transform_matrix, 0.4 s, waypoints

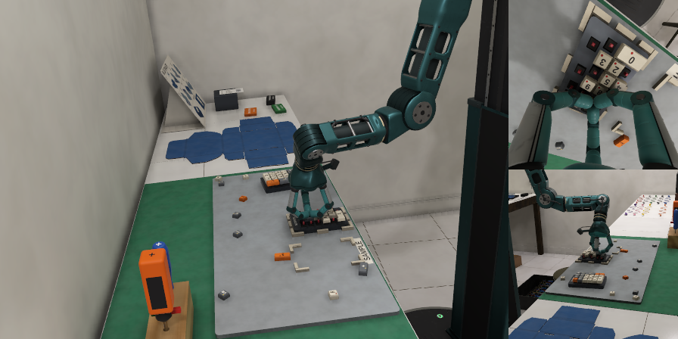R 429 -40 36, 1 0 -100, 17 99 0, 3, tips 0 -10 135, 9 5 135, -9 5 135. Base. Camera 787 1029 663, -19 -90 -39, -96 25 -9
matrix: -0.985 0.172 0.005 0.429 0.172 0.985 0.000 -0.040 -0.005 0.001 -1.000 0.036; gripper: 0.003; thumb: 0.000 -0.010 0.135; index: 0.009 0.005 0.135; middle: -0.009 0.005 0.135
base: 0.000 0.000 0.000

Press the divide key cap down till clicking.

matrix: -0.985 0.172 -0.001 0.426 0.172 0.985 0.001 -0.019 0.001 0.001 -1.000 0.041; gripper: 0.000; thumb: 0.000 -0.006 0.133; index: 0.004 0.002 0.132; middle: -0.003 0.002 0.132
